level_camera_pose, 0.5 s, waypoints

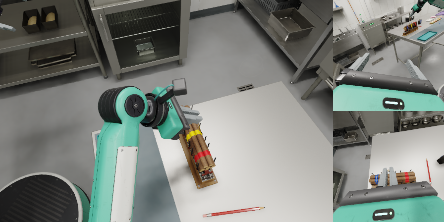R 60 461 278, 72 64 27, 35 0 -94, 7. L -547 441 709, 95 25 -18, -27 41 -87, 110. Camera 1518, -2 84 54, 100 3 0
R515615320572564527535500406007 L363610427595525482473541413110

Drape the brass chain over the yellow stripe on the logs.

R500626315571565526535500406000
